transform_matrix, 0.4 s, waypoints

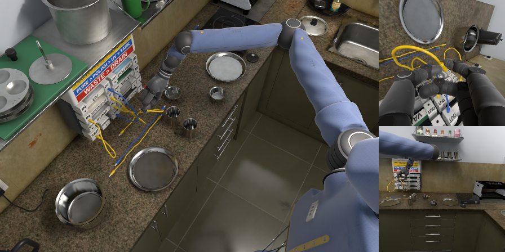R 869 -415 318, 35 52 -78, 29 74 61, 0, tips 0 -10 168, 15 12 177, -15 -25 119. Base. Camera 414 370 1502, 17 -53 -83, -95 -30 0
matrix: -0.892 0.288 0.347 0.869 0.438 0.737 0.515 -0.415 -0.107 0.612 -0.784 0.318; gripper: 0.000; thumb: 0.000 -0.010 0.168; index: 0.015 0.012 0.177; middle: -0.015 -0.025 0.119
base: 0.000 0.000 0.000

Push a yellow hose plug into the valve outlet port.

matrix: -0.697 0.528 0.484 0.947 0.702 0.370 0.608 -0.473 0.142 0.764 -0.629 0.279; thumb: 0.000 -0.002 0.164; index: 0.015 -0.005 0.169
